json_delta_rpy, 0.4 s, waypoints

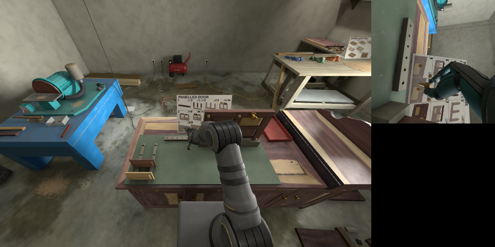R 619 112 122, 49 -40 -78, 75 64 15, 4, tips 13 27 104, 13 49 106, 5 38 53. Base. Head 0 45. Camera 21 159 806, 71 0 -71, 0 -100 0

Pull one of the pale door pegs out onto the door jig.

{"arm": {"position": {"x": 17.0, "y": -0.5, "z": -45.6}, "rotation": {"roll": -7.1, "pitch": 5.5, "yaw": 7.1}, "grip": 0.00, "thumb": {"thumb_x": 0.5, "thumb_y": 8.1, "thumb_z": -2.1}, "index": {"index_x": 2.0, "index_y": -8.2, "index_z": -1.8}, "middle": {"middle_x": 0.0, "middle_y": 0.0, "middle_z": 0.1}}, "base": {"forward": 0.1, "left": -0.1, "turn_left": 0.0}}
